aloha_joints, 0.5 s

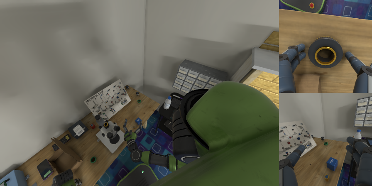R joints -41 -30 107 79 47 19, 415 -220 975, 71 -71 -4, -71 -71 0, 102, tips 0 -60 145, 12 59 146, -12 59 147. L joints 12 -15 100 -40 -88 -84, 331 348 777, 0 0 -100, -27 96 0, 98, tips 0 58 145, 12 -57 147, -12 -57 147. Torso joints 702. Base. Camera 95 -47 1707, 55 -40 -73, -59 -81 0
[0.214, -0.264, 1.737, -0.699, -1.532, -1.460, 0.78, 0.000, 0.058, 0.145, 0.012, -0.057, 0.147, -0.012, -0.057, 0.147, -0.709, -0.529, 1.860, 1.379, 0.814, 0.326, 0.81, 0.000, -0.060, 0.145, 0.012, 0.059, 0.146, -0.012, 0.059, 0.147, 0.702, 0.000, 0.000, 0.000]

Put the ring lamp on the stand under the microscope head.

[0.214, -0.265, 1.738, -0.699, -1.532, -1.460, 0.63, 0.000, 0.048, 0.145, 0.012, -0.048, 0.146, -0.012, -0.048, 0.147, -0.709, -0.529, 1.860, 1.379, 0.814, 0.326, 0.81, 0.000, -0.060, 0.145, 0.012, 0.059, 0.146, -0.012, 0.058, 0.147, 0.702, 0.000, 0.000, 0.000]
